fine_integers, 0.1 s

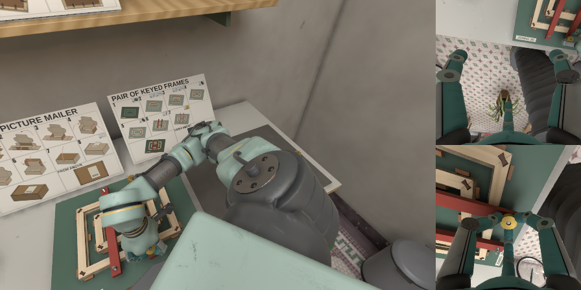R 320 -185 71, 0 0 -100, -63 77 0, 23, tips 0 -19 147, 17 10 147, -17 10 147. L 444 86 345, 0 0 -100, 0 -100 0, 142, tips 0 82 147, 71 -41 147, -71 -41 147. Base. Head -65 44. Camera 61 -75 686, 30 -65 -70, -91 -42 0
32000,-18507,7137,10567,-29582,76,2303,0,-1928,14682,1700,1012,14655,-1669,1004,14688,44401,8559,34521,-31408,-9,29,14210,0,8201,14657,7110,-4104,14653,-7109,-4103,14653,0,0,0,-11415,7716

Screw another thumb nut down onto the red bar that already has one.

31931,-18522,7158,2695,-31320,50,805,0,-833,14240,275,191,13927,-233,114,13942,44395,8575,34532,-31412,-11,41,14210,0,8201,14656,7110,-4105,14652,-7109,-4103,14653,7,-12,-3,-11410,7718
